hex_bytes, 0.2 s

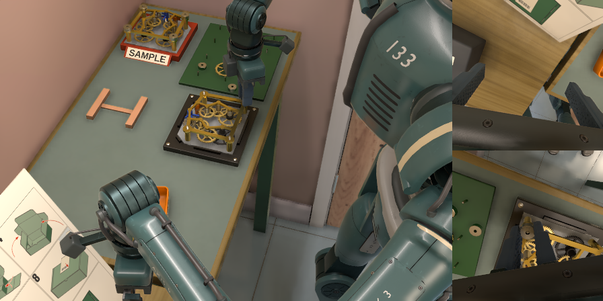R 54 876 972, 3 100 0, 29 -1 -96, 18. L -113 803 464, 0 100 0, 3 0 100, 110. Base. Camera 940, 1 73 68, 100 -1 0

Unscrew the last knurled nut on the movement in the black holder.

80080080080A8017FDFFF800800800800800800000800800800
